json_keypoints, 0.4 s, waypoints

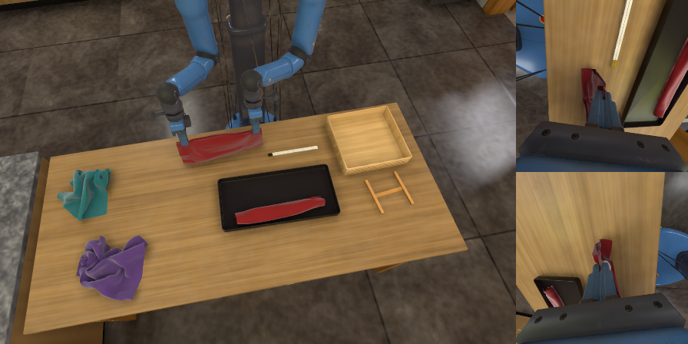R 354 -337 126, 26 0 -96, -96 0 -26, 3. L 354 -48 126, 26 0 -97, 97 0 26, 3. Base. Camera 1028 -145 1121, -44 6 -90, 18 98 -2
{"right": {"points": [322.6, -337.5, 241.9, 365.4, -336.9, 129.2, 343.1, -336.9, 123.1]}, "left": {"points": [323.7, -48.1, 241.7, 365.7, -48.2, 128.7, 343.2, -48.2, 122.7]}, "base": [0.0, 0.0, 0.000]}

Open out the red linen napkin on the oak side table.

{"right": {"points": [445.0, -338.7, 184.9, 458.0, -338.0, 65.0, 433.6, -338.1, 64.8]}, "left": {"points": [440.0, -48.2, 184.6, 452.4, -48.5, 64.6, 428.2, -48.4, 64.6]}, "base": [0.0, 0.2, 0.000]}
